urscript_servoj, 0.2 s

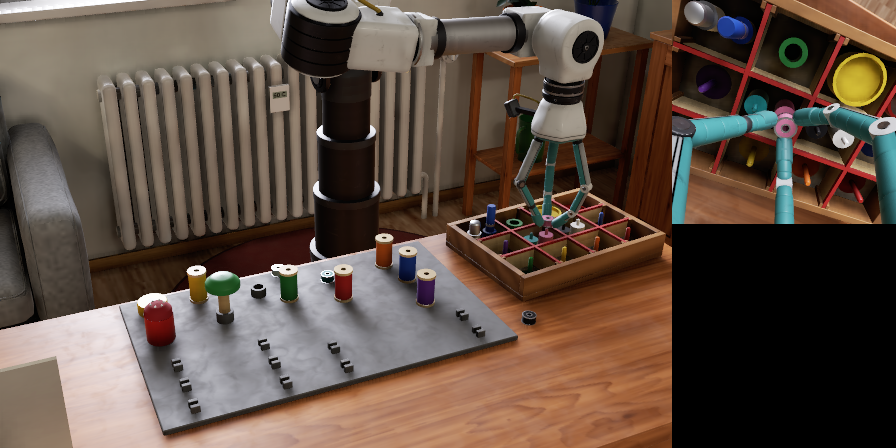R joints 77 15 -94 101 75 -86 7, 520 67 906, 0 0 -100, 17 99 0, 16, tips 0 -13 199, 14 8 199, -12 7 199. Torso joints 439. Base. Camera 1405 -830 1534, -77 44 -46, 50 87 -1
servoj([1.3353, 0.2592, -1.6341, 1.7566, 1.3063, -1.5008, 0.1164])
rq_move(232)
set_thumb([0.000, -0.013, 0.199])
set_index([0.014, 0.008, 0.199])
set_middle([-0.012, 0.007, 0.199])
set_torso([0.439])
set_base([0.000, 0.000, 0.0000])

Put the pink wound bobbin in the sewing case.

servoj([1.3281, 0.2568, -1.6391, 1.7481, 1.2984, -1.4943, 0.1124])
rq_move(253)
set_thumb([0.000, -0.007, 0.196])
set_index([0.004, 0.002, 0.195])
set_middle([-0.002, 0.002, 0.196])
